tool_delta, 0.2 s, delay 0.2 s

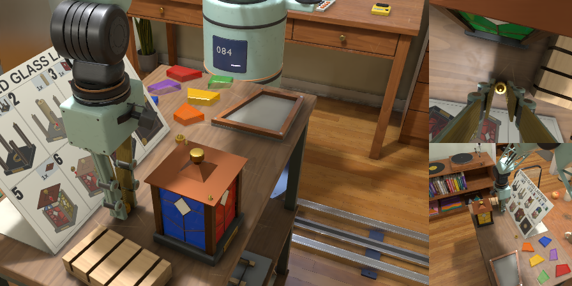R -181 580 595, 0 100 0, -39 0 -92, 24. Camera 1472, -1 60 80, 100 1 0

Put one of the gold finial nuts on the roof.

R500500409500501456477
